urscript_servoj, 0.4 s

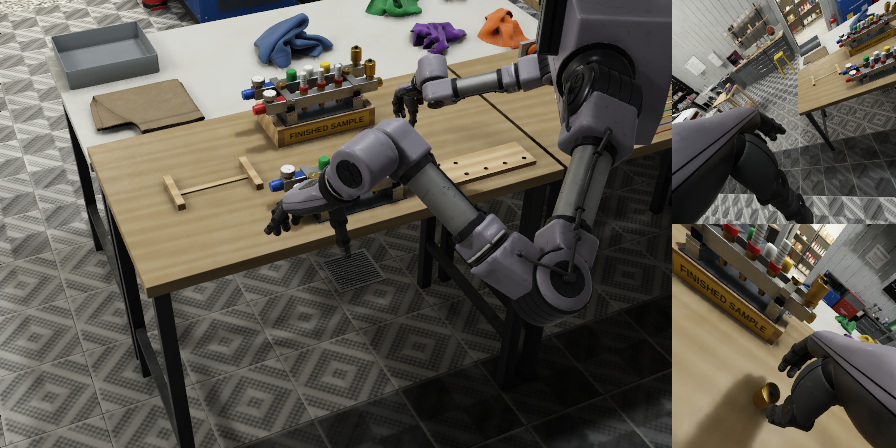R joints -14 38 85 2 -56 73, 363 -605 79, -1 0 -100, 50 -87 -1, 47, tips 15 16 124, 23 78 125, 5 78 125, -11 40 66, -27 38 59. L joints 23 63 119 80 -86 -3, 480 400 458, 0 0 -100, -82 57 0, 96, tips 15 12 123, 26 -105 124, 5 -106 125, -16 -106 122, -40 -102 103. Torso joints 704. Base. Camera 334 1490 1335, 8 -79 -61, -99 -10 -1
servoj([-0.2379, 0.6658, 1.4784, 0.0371, -0.9856, 1.2777]) # right
rq_move(130) # right
set_thumb([0.015, 0.016, 0.124]) # right
set_index([0.023, 0.078, 0.125]) # right
set_middle([0.005, 0.078, 0.125]) # right
set_ring([-0.011, 0.040, 0.066]) # right
set_little([-0.027, 0.038, 0.059]) # right
servoj([0.4012, 1.0935, 2.0747, 1.3988, -1.5039, -0.0590]) # left
rq_move(0) # left
set_thumb([0.015, 0.012, 0.123]) # left
set_index([0.026, -0.105, 0.124]) # left
set_middle([0.005, -0.106, 0.125]) # left
set_ring([-0.016, -0.106, 0.122]) # left
set_little([-0.040, -0.102, 0.103]) # left
set_torso([0.704])
set_base([0.000, 0.000, 0.0000])

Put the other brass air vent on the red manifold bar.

servoj([-0.1870, 0.5911, 1.3499, -0.0356, -0.8932, 1.2621]) # right
rq_move(145) # right
set_thumb([0.015, 0.019, 0.124]) # right
set_index([0.023, 0.076, 0.125]) # right
set_middle([0.005, 0.075, 0.125]) # right
set_base([0.000, 0.000, 0.0002])
